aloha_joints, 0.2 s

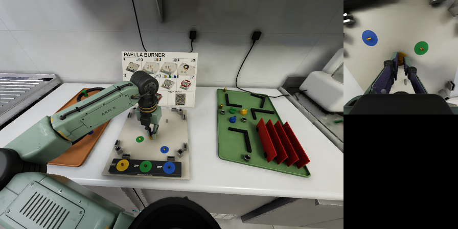R joints -80 97 75 125 -104 -98 144, 592 110 41, 1 1 -100, 20 98 1, 13. Torso joints 616. Base. Head 3 43. Camera 239 4 489, 73 4 -68, 5 -100 0
[-1.390, 1.690, 1.303, 2.176, -1.813, -1.719, 2.522, 0.11, 0.616, 0.000, 0.000, 0.000, 0.052, 0.750]

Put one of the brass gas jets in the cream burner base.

[-1.379, 1.674, 1.291, 2.174, -1.814, -1.742, 2.790, 0.00, 0.615, 0.000, 0.000, 0.000, 0.055, 0.749]
